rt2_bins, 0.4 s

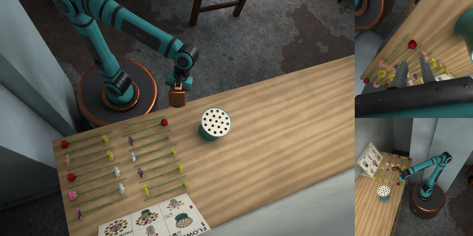R 457 148 1002, 22 -28 -94, 71 71 -5, 28. Base. Camera 832 -184 1968, -26 28 -92, 51 85 11

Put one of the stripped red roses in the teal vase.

0 142 82 81 119 115 22 190 128 128 128
